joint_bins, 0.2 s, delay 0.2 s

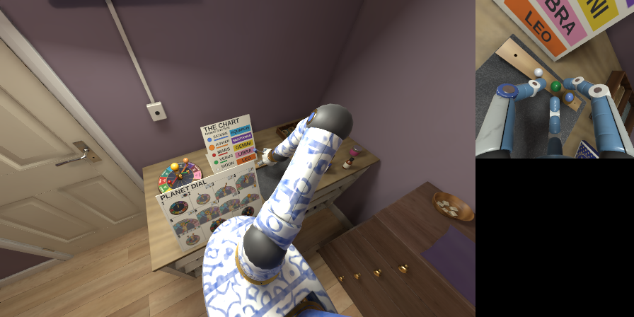R joints 69 43 25 120 -17 -11 44, 458 -335 88, 55 -19 -81, 8 -96 28, 31, tips 0 -24 146, 21 12 147, -20 12 146. Torso joints 588. Base. Camera 7 112 809, 56 -33 -76, -50 -87 0

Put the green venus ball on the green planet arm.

131 129 130 128 127 126 128 57 128 128 128 128 128 128 128 128 128 128 128 128 128
